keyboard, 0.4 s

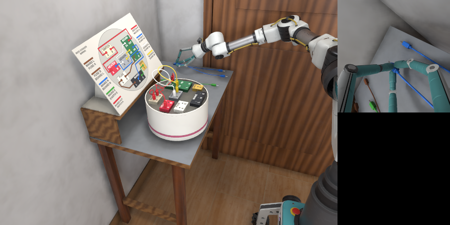R 5 767 1473, -74 59 34, 53 81 -24, 6, tips 0 -7 197, 9 2 198, -11 4 198. Base. Camera 1553, -4 61 79, 100 7 0

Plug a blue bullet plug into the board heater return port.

> d1 r8 s1 x6 index -1 1 0
